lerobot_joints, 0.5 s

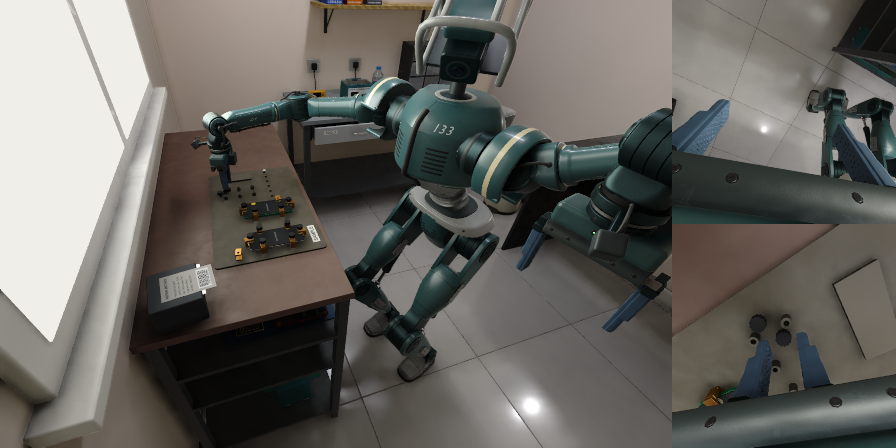R joints 70 59 -69 68 -101 90 38, 517 -473 51, 0 0 -100, -52 -85 0, 27. L joints 21 123 -7 104 124 -97 8, 304 464 318, 0 0 -100, 0 -100 0, 110. Torso joints 321. Base. Camera 736 529 649, -44 -64 -62, -84 54 4
{"right_j1.pos": 70.1, "right_j2.pos": 59.4, "right_j3.pos": -68.6, "right_j4.pos": 67.7, "right_j5.pos": -100.8, "right_j6.pos": 89.8, "right_j7.pos": 38.0, "right_grip.pos": 25, "left_j1.pos": 21.0, "left_j2.pos": 122.8, "left_j3.pos": -7.0, "left_j4.pos": 104.4, "left_j5.pos": 124.0, "left_j6.pos": -97.3, "left_j7.pos": 8.3, "left_grip.pos": 100, "t1.pos": 320.5, "forward.pos": 0.0, "left.pos": 0.0, "turn_left.pos": 0.0}

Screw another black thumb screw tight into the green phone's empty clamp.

{"right_j1.pos": 68.3, "right_j2.pos": 58.8, "right_j3.pos": -69.0, "right_j4.pos": 66.7, "right_j5.pos": -101.0, "right_j6.pos": 87.5, "right_j7.pos": 37.8, "right_grip.pos": 25, "left_j1.pos": 21.0, "left_j2.pos": 122.8, "left_j3.pos": -7.0, "left_j4.pos": 104.4, "left_j5.pos": 124.0, "left_j6.pos": -97.2, "left_j7.pos": 8.4, "left_grip.pos": 100, "t1.pos": 320.5, "forward.pos": -0.1, "left.pos": -0.1, "turn_left.pos": 0.0}
